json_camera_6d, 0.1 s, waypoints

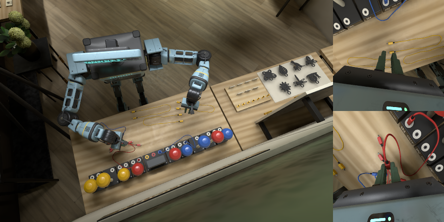R -300 229 1284, 23 37 90, -11 93 -36, 13. L 148 4 1292, -8 51 86, -97 -24 5, 16. Base. Camera 2208, 5 -35 -94
{"right": {"position": [-0.300, 0.229, 1.284], "rotation": [0.967, 0.017, -0.252, -0.109, 0.928, -0.357], "gripper": 0.013}, "left": {"position": [0.148, 0.004, 1.292], "rotation": [-0.236, 0.824, -0.515, -0.968, -0.245, 0.051], "gripper": 0.016}, "base": [0.000, 0.000, 0.000]}

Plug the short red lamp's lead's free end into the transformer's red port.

{"right": {"position": [-0.224, 0.214, 1.294], "rotation": [0.800, 0.240, -0.550, -0.474, 0.815, -0.334], "gripper": 0.000}, "left": {"position": [0.148, 0.004, 1.292], "rotation": [-0.236, 0.824, -0.515, -0.968, -0.245, 0.051], "gripper": 0.016}, "base": [0.000, 0.001, 0.000]}
